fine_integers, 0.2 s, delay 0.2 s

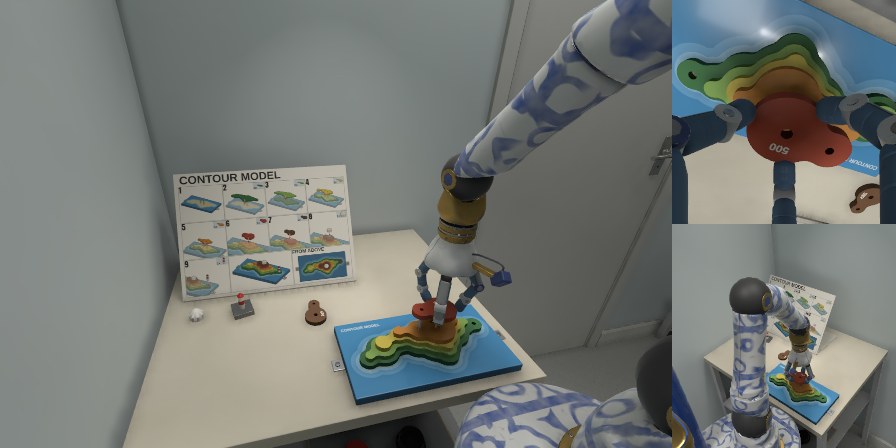R 375 71 109, -1 0 -100, 15 99 0, 51, tips 0 -31 146, 30 17 146, -30 18 146. Base. Camera -49 376 529, 86 -21 -46, -23 -97 1
37506,7060,10927,-2344,-31254,44,5089,0,-3106,14623,2954,1687,14614,-3036,1793,14613,0,0,0

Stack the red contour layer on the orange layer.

37492,7070,10046,-2350,-31340,61,3604,0,-1167,13891,443,267,13493,-504,278,13512,2,3,3
